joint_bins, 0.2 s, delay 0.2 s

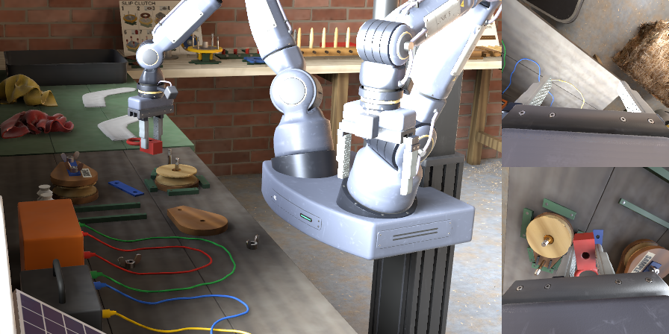R joints 40 15 1 110 -22 44 47, 331 -455 135, 0 1 -100, 94 33 0, 30. L joints 7 -14 -18 114 -24 72 4, 259 400 287, 0 0 -100, -39 92 0, 110. Torso joints 524. Base. Camera 1042 1470 695, -44 -85 -29, -89 45 3

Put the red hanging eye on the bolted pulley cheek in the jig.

150 139 129 108 138 132 131 0 128 128 128 128 128 128 128 255 128 128 128 128
